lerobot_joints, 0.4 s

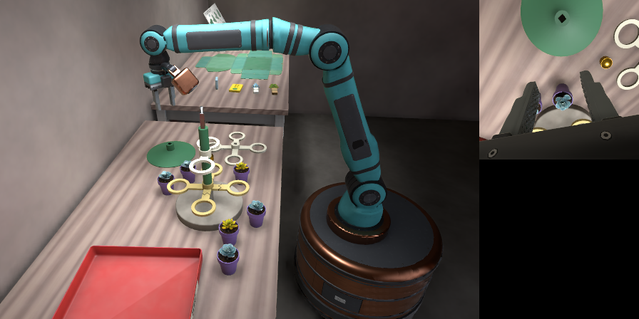R joints 17 17 75 0 87 -135, 801 -225 248, 0 1 -100, -89 -46 0, 48. Base. Camera 779 913 747, -18 -81 -56, -97 22 -1
{"j1.pos": 17.1, "j2.pos": 17.5, "j3.pos": 75.3, "j4.pos": 0.5, "j5.pos": 87.4, "j6.pos": -134.6, "grip.pos": 44, "forward.pos": 0.0, "left.pos": 0.0, "turn_left.pos": 0.0}

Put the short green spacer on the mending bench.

{"j1.pos": 9.4, "j2.pos": 13.8, "j3.pos": 76.9, "j4.pos": 0.3, "j5.pos": 89.5, "j6.pos": -134.8, "grip.pos": 44, "forward.pos": 0.0, "left.pos": -0.1, "turn_left.pos": 0.0}
